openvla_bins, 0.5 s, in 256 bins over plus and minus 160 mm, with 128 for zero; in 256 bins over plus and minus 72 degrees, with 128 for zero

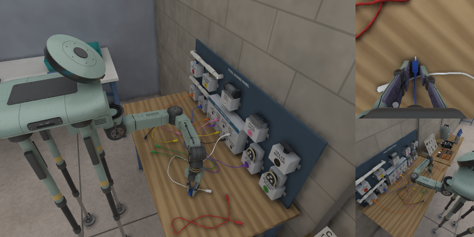R 75 377 1199, -8 86 50, -87 -31 39, 24. Base. Camera 1072, 0 -77 -63

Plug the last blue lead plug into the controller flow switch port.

128 128 128 128 127 128 0 128 128 128
